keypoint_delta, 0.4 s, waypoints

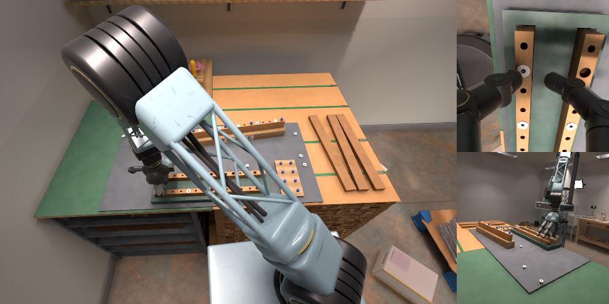R -272 840 455, -1 100 0, -4 0 100, 24, tips 0 -24 177, 30 116 164, 0 23 178, -30 115 165. Camera 939, 0 80 60, 100 0 0

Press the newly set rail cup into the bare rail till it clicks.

R499509515499500496499500505t500499499i500511491m500499500r500510492
